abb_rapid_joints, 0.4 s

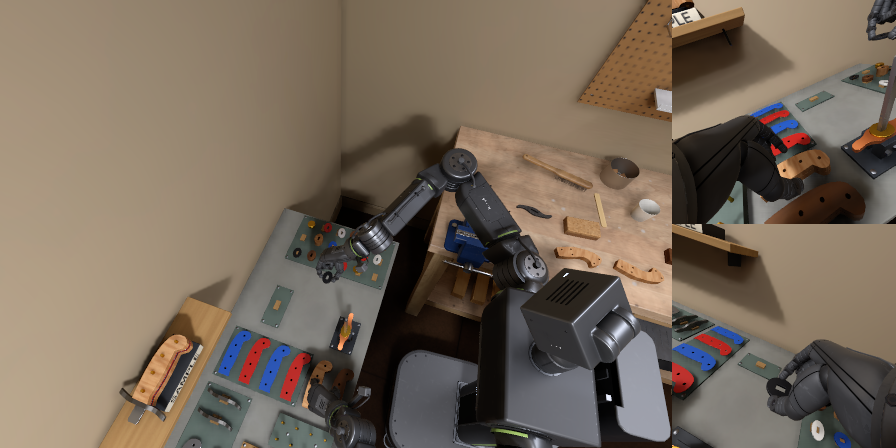R joints 106 57 -107 118 61 -49 88, 540 -143 162, 7 42 -91, 100 -9 4, 13, tips 12 22 104, 13 58 105, 5 38 53, -8 36 47, -18 35 43. L joints 107 58 -124 128 42 -37 96, 474 122 84, 0 -40 -92, -99 12 -5, 24, tips 13 -14 104, 13 -64 106, 6 -36 62, -8 -34 55, -18 -33 50. Torso joints 741. Base. Camera 409 237 1122, 14 -50 -86, -97 -25 -1
T_ROB_R: MoveAbsJ [105.7,57.1,-107.5,118.3,61.0,-48.7,88.2], vmax, fine, tool0;
T_ROB_R: g_MoveTo 13.3;
T_ROB_R: Set_thumb [12.5,21.9,104.2];
T_ROB_R: Set_index [13.0,57.8,105.2];
T_ROB_R: Set_middle [5.4,37.8,53.0];
T_ROB_R: Set_ring [-8.2,35.5,47.3];
T_ROB_R: Set_little [-18.4,35.1,42.5];
T_ROB_L: MoveAbsJ [106.6,57.8,-124.2,127.8,41.8,-37.0,96.3], vmax, fine, tool0;
T_ROB_L: g_MoveTo 23.7;
T_ROB_L: Set_thumb [12.7,-14.1,104.1];
T_ROB_L: Set_index [12.9,-64.5,105.7];
T_ROB_L: Set_middle [5.6,-36.3,62.0];
T_ROB_L: Set_ring [-8.1,-33.8,55.4];
T_ROB_L: Set_little [-18.3,-33.1,49.8];
Set_torso [741.2];
Set_base [0.0,0.0,0.0];

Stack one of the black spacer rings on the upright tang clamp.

T_ROB_R: MoveAbsJ [109.9,46.0,-103.7,130.5,57.9,-62.2,109.1], vmax, fine, tool0;
T_ROB_R: g_MoveTo 0.0;
T_ROB_R: Set_thumb [13.8,35.8,100.5];
T_ROB_R: Set_index [15.0,44.7,101.6];
T_ROB_R: Set_ring [-8.3,35.3,47.3];
T_ROB_R: Set_little [-18.1,34.8,43.2];
T_ROB_L: MoveAbsJ [106.7,57.8,-124.2,127.8,42.0,-37.0,96.2], vmax, fine, tool0;
T_ROB_L: Set_thumb [12.6,-14.1,104.1];
T_ROB_L: Set_index [12.8,-64.6,105.7];
T_ROB_L: Set_middle [5.6,-36.5,61.7];
T_ROB_L: Set_ring [-8.1,-33.8,54.7];
T_ROB_L: Set_little [-18.2,-33.1,49.9];
Set_torso [740.4];
Set_base [-0.1,-0.1,0.0];
